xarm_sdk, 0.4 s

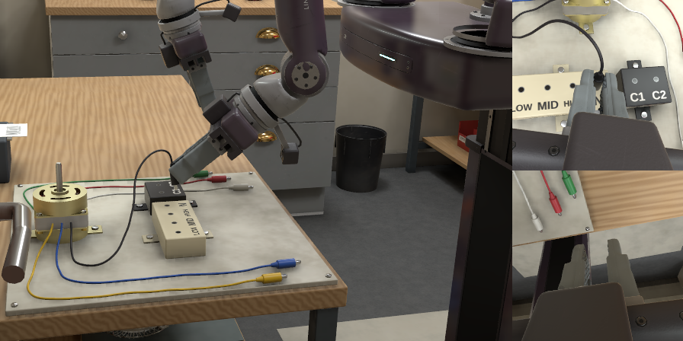R 349 -225 129, -33 0 -94, 0 -100 0, 22. L 430 3 88, 73 -17 -66, -23 -97 -1, 10. Base. Camera 606 1031 459, -25 -91 -33, -97 25 4
right.set_servo_cartesian([349.4, -224.9, 129.0, 180.0, 19.3, 0.0])
right.set_gripper_position(197)
left.set_servo_cartesian([430.4, 3.3, 88.1, -179.3, -48.4, -14.0])
left.set_gripper_position(92)
base.move(0.0, 0.0, 0.0)

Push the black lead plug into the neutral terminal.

right.set_servo_cartesian([349.4, -225.2, 128.8, 180.0, 19.4, -0.1])
left.set_servo_cartesian([437.0, -1.6, 74.6, -179.0, -55.6, -12.5])
left.set_gripper_position(0)
